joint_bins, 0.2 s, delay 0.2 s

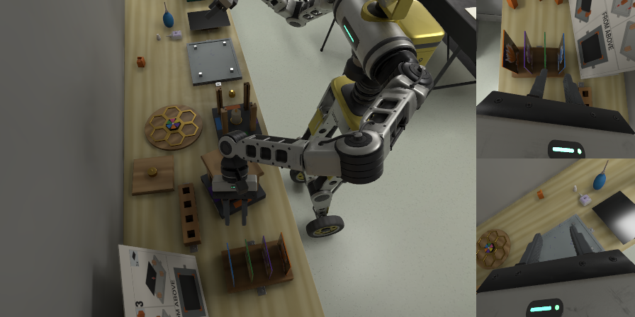R joints 11 42 17 119 -149 92 22, 468 -450 256, 67 -24 -71, -34 -94 0, 54. L joints 104 46 -124 89 -111 88 125, 505 405 196, 9 61 -79, 98 -18 -3, 33. Torso joints 473. Base. Camera 543 707 972, -8 -53 -84, -99 16 -1

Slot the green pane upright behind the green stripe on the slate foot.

128 128 128 128 128 128 128 126 115 133 126 111 124 115 129 76 128 128 128 128
